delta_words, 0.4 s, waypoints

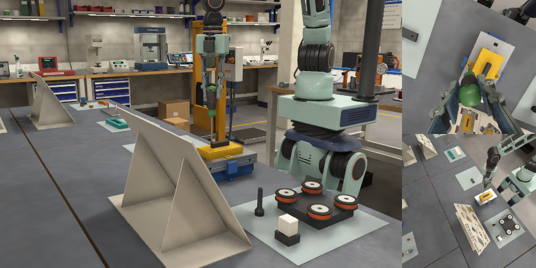R 38 170 1188, 0 100 0, 95 0 -32, 31. Base. Camera 442, 0 26 97, 100 0 0

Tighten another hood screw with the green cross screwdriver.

R left 6 ccw 50 close 31 B500500500
